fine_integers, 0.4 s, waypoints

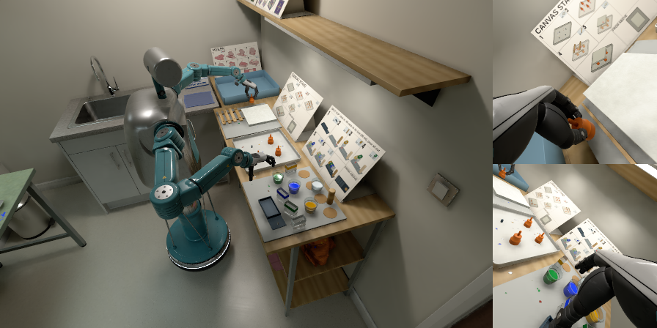R 403 -344 1072, 19 7 -98, 92 33 21, 96, tips 15 -12 123, 21 106 124, 4 106 125. L 606 503 992, 0 0 -100, -99 13 0, 20, tips 15 -29 124, 22 -63 125, 4 -64 125. Base. Camera 169 -1118 1832, 16 73 -66, 96 -27 -6
40257,-34438,107204,17332,24630,2569,9600,1504,-1202,12308,2121,10563,12425,405,10632,12533,60562,50310,99178,-20728,23565,21,1953,1518,-2898,12376,2159,-6291,12536,426,-6410,12520,0,0,0

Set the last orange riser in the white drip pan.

40239,-34419,107214,17332,24630,2571,9600,1500,-1198,12309,2123,10560,12426,403,10630,12534,58766,44319,102883,-20737,23579,31,469,1713,-4902,11727,2023,-4963,12082,463,-5610,12217,-13,17,1
